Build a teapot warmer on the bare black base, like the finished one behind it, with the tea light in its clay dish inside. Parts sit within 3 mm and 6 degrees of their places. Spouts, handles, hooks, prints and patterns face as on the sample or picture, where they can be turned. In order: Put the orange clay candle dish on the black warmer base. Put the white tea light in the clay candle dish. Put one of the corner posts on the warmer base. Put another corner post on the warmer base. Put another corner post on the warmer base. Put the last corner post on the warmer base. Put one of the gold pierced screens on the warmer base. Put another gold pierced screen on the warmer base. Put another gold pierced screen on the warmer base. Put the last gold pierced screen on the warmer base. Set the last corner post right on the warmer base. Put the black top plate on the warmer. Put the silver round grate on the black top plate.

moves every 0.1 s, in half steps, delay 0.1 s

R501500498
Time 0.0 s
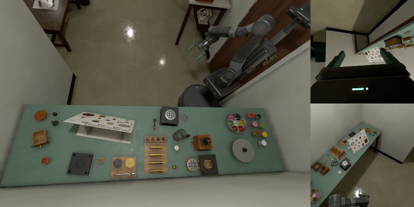C567 R619751474434562458551497414110e694642450

R501494498
R500480497e500482500
R500466497e499464502
R501454498e501456498
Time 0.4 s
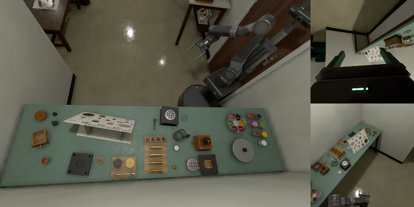C567 R619747474434562458551497414110e694638450

R501448498e508456493
R501452498e504458495
R500460497e500460500
R500462497e499460502
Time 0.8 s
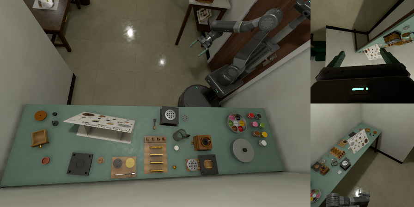C567 R619738474434562458551497414110e695631449

R501464498e498460503
R501474498e490464510
hold
hold
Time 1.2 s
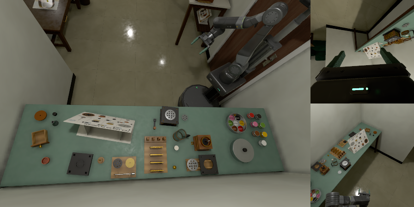C567 R619731474434562458551497414110e694623450

R501498498
hold
hold
hold
B501498501
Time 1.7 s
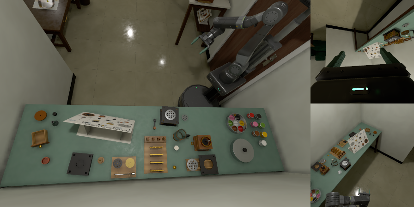C567 R619731474434562458551496414110e694622450

B503495503
B506491506
B509487508
B511483510
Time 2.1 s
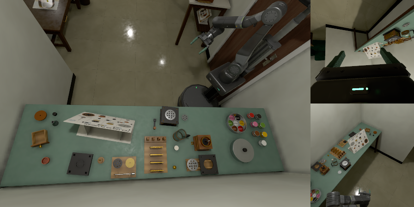C567 R617731474434562457552497415110e692622451

B512480512
B514478515
B517475517
B519471518
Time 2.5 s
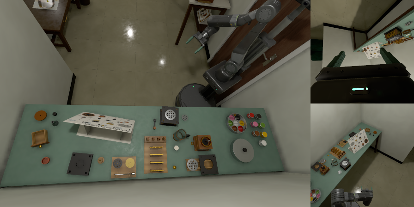C567 R606731475436562455555497417110e682622454

B521467520
B523465522
B525462524
B527460526
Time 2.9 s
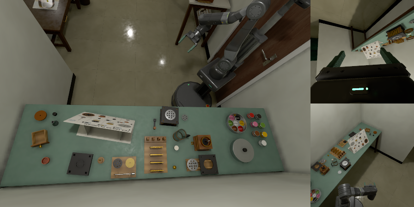C567 R589731474439562451560497420110e666622459

B529457527
B530455529
B532452530
B533450532
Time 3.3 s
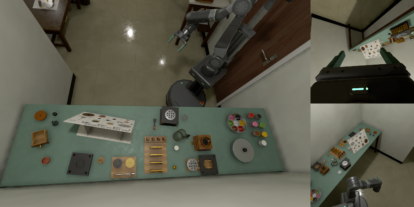C567 R562731471444562445568497426110e638622464

B535448533
B536447534
B537445535
B538444536
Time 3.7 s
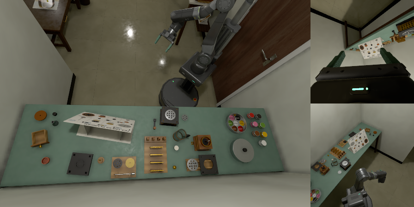C567 R538731467449562441574497433110e617622466

B539442537
B540441538
B540441538
B541440538
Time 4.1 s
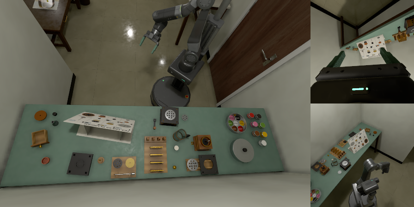C567 R508731457456562435581497442110e586622466

B541440539
B541439539
B541439539
B542439539
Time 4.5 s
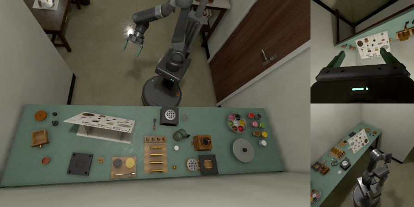C567 R477731444464562430588496452110e554622462

B541440539
B541440538
B540441538
B539442537
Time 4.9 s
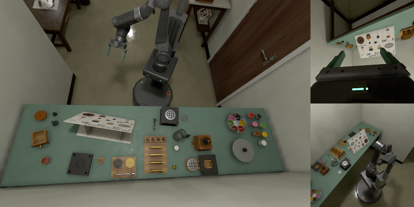C567 R449731427473562426593497463110e523622454

B538443537
B538444536
B537446535
B536447533
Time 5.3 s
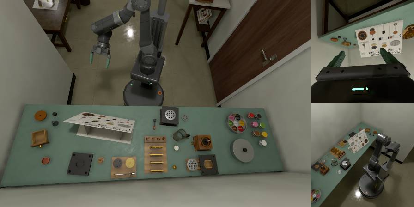C567 R424731408482562424597496474110e494622443

B534449532
B533451531
B531453530
B529456529
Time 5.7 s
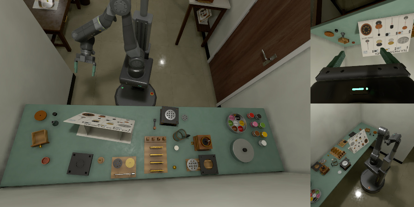C567 R403731388490562422599496484110e470622431

B528458527
B526460525
B524463523
B522466521
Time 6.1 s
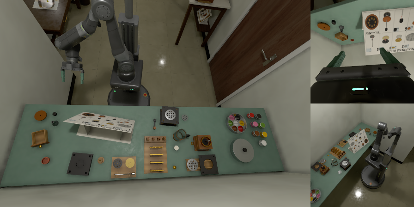C567 R388731370496562422600497492110e451622419

B521469520
B519473518
B516476516
B513479513
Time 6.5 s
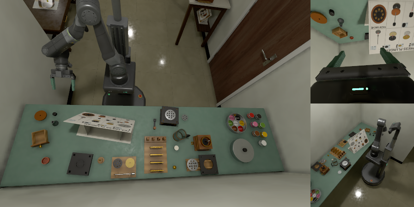C567 R378731357501562422600496499110e438622409

B511482511
B510485509
B507488507
B505492505
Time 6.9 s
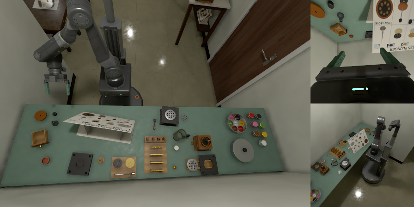C567 R372731348504562422600496502110e430622402

B503496503
hold
hold
hold
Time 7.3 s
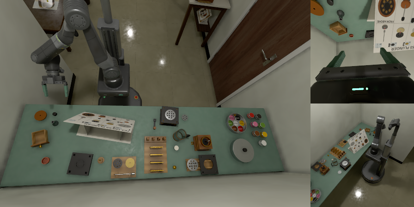C567 R371731346505562422600497503110e428622401

hold
hold
hold
R503496500500498500500
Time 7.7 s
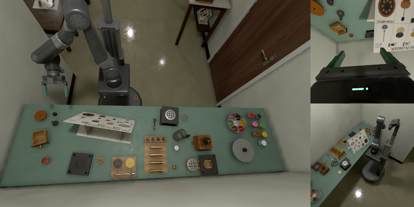C567 R371731346505562422600496503110e428622401

R503490500502496501460
R504478498504490501500
R505468494507484500500
R502468481509478502500
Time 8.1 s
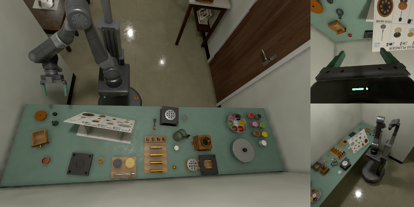C567 R371728346509564424600497509110e430622401

R498474470512472501500
R496490462513468503500
R496506459514466505500
R496516462514466505500
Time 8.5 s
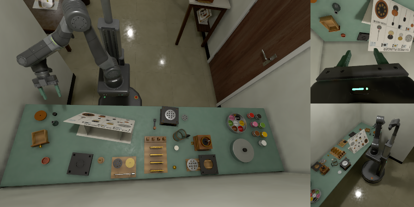C567 R370724339524571434595497530070e428622398

R497520465512466507500
R497522468512466507500
R498522470511466509500
R498522473511466509500
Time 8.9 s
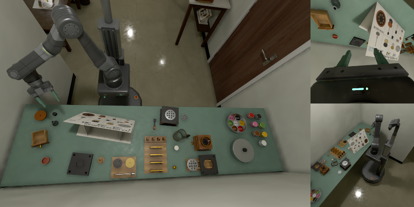C567 R369729331536578449584497554070e419625390

R497522475513466510500
R495520476511464511500
R495520476509464512500
R495520476509466512500
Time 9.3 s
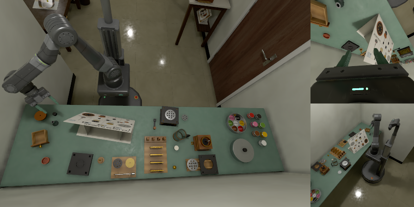C567 R368733326541585467566497575070e413629380

R496520479507466513500
R496518479506466512500
R494518478506466512500
R493520480505466514500
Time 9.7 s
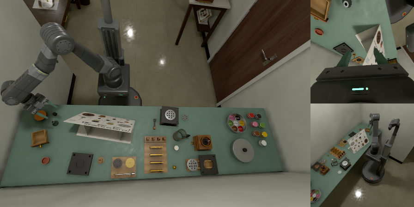C567 R366738320539590483544498590070e410633372

R493518480503466515500
R493516480503466515500
R493516480503466515500
R491518478501466516500
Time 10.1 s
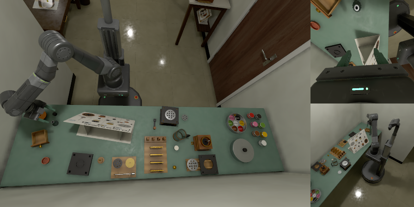C567 R364742315532595496519498598070e410636365

R491518478501464516500
R491516478501464516500
R491516478499466514500
R491516478496466515500
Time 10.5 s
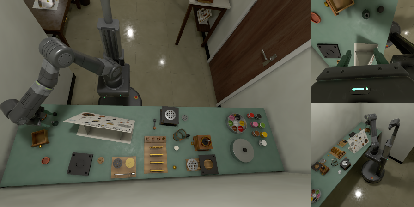C567 R362747309519598504488498599070e411640358

R493516477496466515500
R493516477496466515500
R493516477495466514500
R491516476492466514500
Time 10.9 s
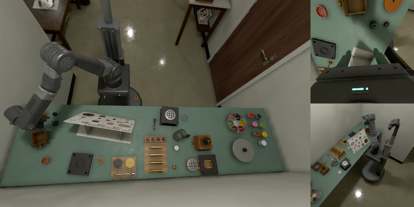C567 R360751304509599505466499594070e412641355

R491514476492466514500
R492514474492466514500
R492516474492466514500
R492516474491464511500
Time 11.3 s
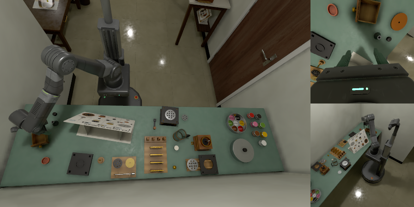C567 R357755297497600499439499579070e413642351

R492516474490464510500
R493516472487466510500
R495514471487466510500
R493514470487466510500
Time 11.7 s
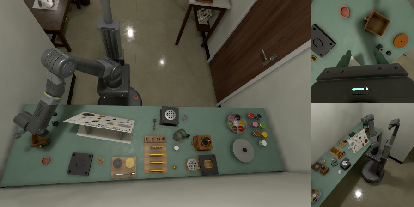C567 R356758292492599490422500563070e413644350

R493516470487466507500
R495516471487466507500
R493514470487466507500
R494516468486466505500
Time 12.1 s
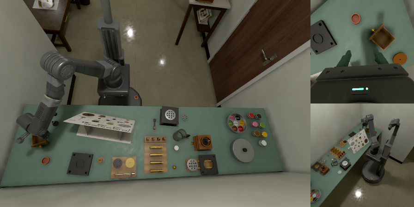C567 R354762284490597478408499540070e411646347

R496518466485466503500
R497518468485466503500
R498516466485464503500
R497520465484464501500
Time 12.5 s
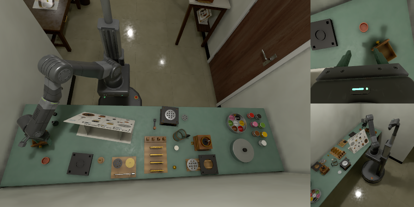C567 R353767276495594466401500514070e408650345

R495520464484466501500
R496522462484466501500
R498524460486464499500
R496528459485466496500
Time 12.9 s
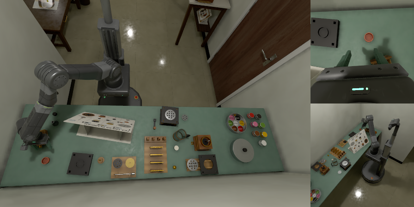C567 R352772267506589455401500487070e402656341

R496530462485470496500
R500530470490476497500
R503524480493482500500
R503516490496488499500
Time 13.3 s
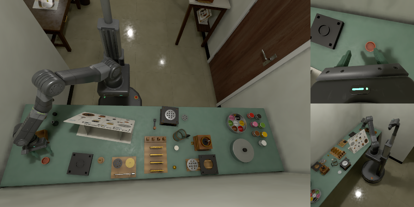C567 R351779259518585451406500466070e394667336

R502508497
R502502501497498500500
hold
hold
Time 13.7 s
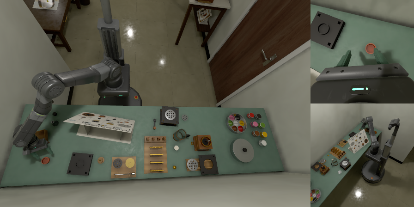C567 R351781258521584449408500462070e392670335

hold
R502498501
hold
hold
R503496502
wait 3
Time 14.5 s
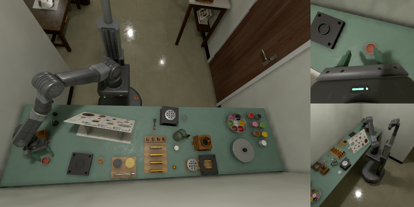C567 R351781258520584449408500462070e393670335

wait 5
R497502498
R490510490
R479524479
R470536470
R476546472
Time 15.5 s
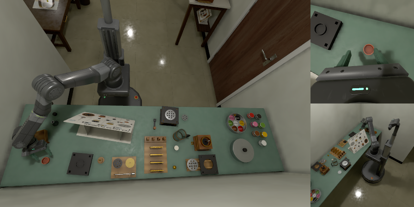C567 R347785255521584449408500462070e389678332

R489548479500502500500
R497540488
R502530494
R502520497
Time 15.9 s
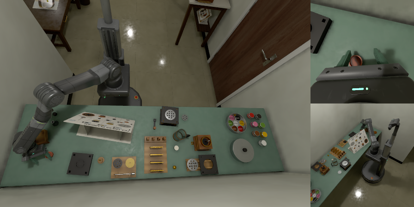C567 R345794250521584450407500463070e387686328

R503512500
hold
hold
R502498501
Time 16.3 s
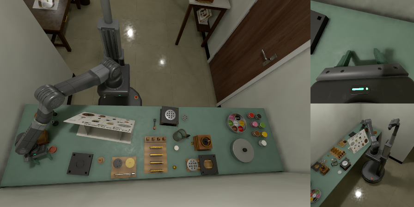C567 R345798250520584449407500463070e387688327

hold
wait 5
R502492501
R502486501
R502476504500498500500
